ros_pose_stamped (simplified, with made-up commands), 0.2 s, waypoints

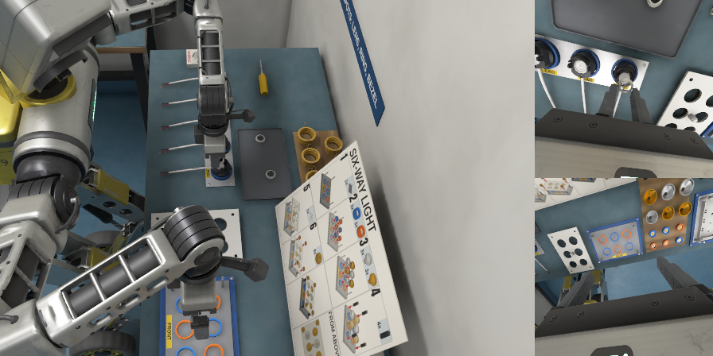R 301 -390 311, 0 0 -100, 0 -100 0, 110. L 344 56 70, 0 0 -100, -1 -100 0, 25. Base. Camera 318 -680 1081, 12 55 -83, 99 -11 7
right_pose: {position: {x: 0.3006, y: -0.3896, z: 0.3107}, orientation: {x: -1.000, y: 0.000, z: 0.000, w: 0.000}}
right_gripper: {position: 0.1100}
left_pose: {position: {x: 0.3439, y: 0.0563, z: 0.0705}, orientation: {x: -1.000, y: 0.004, z: -0.002, w: 0.000}}
left_gripper: {position: 0.0248}
base: {forward: 0.0000, left: 0.0000, turn_left: 0.000}

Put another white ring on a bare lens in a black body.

right_pose: {position: {x: 0.3011, y: -0.3896, z: 0.3102}, orientation: {x: -1.000, y: 0.000, z: 0.000, w: 0.000}}
left_pose: {position: {x: 0.3443, y: 0.0579, z: 0.0474}, orientation: {x: -1.000, y: 0.010, z: -0.001, w: 0.001}}
left_gripper: {position: 0.0219}
base: {forward: -0.0006, left: 0.0000, turn_left: 0.000}
